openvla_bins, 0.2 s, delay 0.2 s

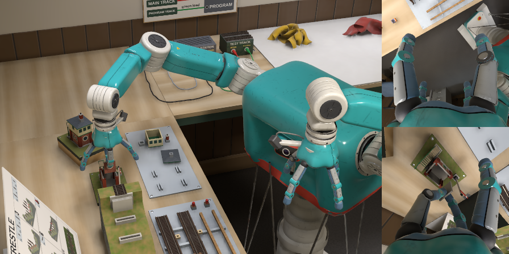R -232 101 1656, 0 82 57, 31 54 -78, 0, tips 0 -6 123, 78 0 121, 0 6 123, -75 0 121. L 256 125 1231, -1 83 56, -60 -45 66, 126, tips 0 73 123, 73 0 123, 0 -73 123, -73 0 123. Base. Camera 1919, 1 -83 -56

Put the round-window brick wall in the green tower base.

128 129 128 128 128 128 0 128 128 128 128 128 128 128 128 128 128 128 128 128 128 128 128 128 128 255 128 128 128 128 128 128 128 128 128 128 128 128 128 128 128
